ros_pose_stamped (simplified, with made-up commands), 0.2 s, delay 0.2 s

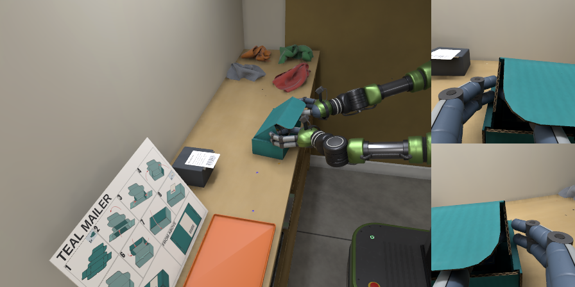R 539 -99 952, 98 -16 -15, -16 -99 0, 7, tips 0 -4 142, 12 20 146, -12 21 146. L 570 89 952, 98 -17 -14, -17 -99 0, 0, tips 0 -1 142, 12 -15 146, -12 -17 145. Base. Camera 388 1133 1674, 30 -76 -58, -95 -30 -10
right_pose: {position: {x: 0.5385, y: -0.0993, z: 0.9516}, orientation: {x: 0.756, y: -0.063, z: 0.650, w: 0.053}}
right_gripper: {position: 0.0069}
right_thumb: {thumb_x: 0.0000, thumb_y: -0.0037, thumb_z: 0.1423}
right_index: {index_x: 0.0115, index_y: 0.0198, index_z: 0.1461}
right_middle: {middle_x: -0.0115, middle_y: 0.0208, middle_z: 0.1456}
left_pose: {position: {x: 0.5697, y: 0.0895, z: 0.9521}, orientation: {x: 0.753, y: -0.063, z: 0.653, w: 0.056}}
left_gripper: {position: 0.0000}
left_thumb: {thumb_x: 0.0000, thumb_y: -0.0007, thumb_z: 0.1421}
left_index: {index_x: 0.0115, index_y: -0.0152, index_z: 0.1463}
left_middle: {middle_x: -0.0115, middle_y: -0.0168, middle_z: 0.1453}
base: {forward: 0.0000, left: 0.0000, turn_left: 0.000}

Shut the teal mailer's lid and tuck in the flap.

right_pose: {position: {x: 0.5262, y: -0.1006, z: 0.9557}, orientation: {x: 0.755, y: -0.063, z: 0.650, w: 0.053}}
right_gripper: {position: 0.0286}
right_thumb: {thumb_x: 0.0000, thumb_y: -0.0232, thumb_z: 0.1453}
right_index: {index_x: 0.0115, index_y: 0.0224, index_z: 0.1471}
right_middle: {middle_x: -0.0115, middle_y: 0.0223, middle_z: 0.1466}
left_pose: {position: {x: 0.5699, y: 0.0905, z: 0.9496}, orientation: {x: 0.755, y: -0.063, z: 0.651, w: 0.055}}
left_thumb: {thumb_x: 0.0000, thumb_y: -0.0104, thumb_z: 0.1369}
left_index: {index_x: 0.0115, index_y: -0.0046, index_z: 0.1421}
left_middle: {middle_x: -0.0115, middle_y: -0.0138, middle_z: 0.1444}
base: {forward: 0.0000, left: 0.0001, turn_left: 0.000}
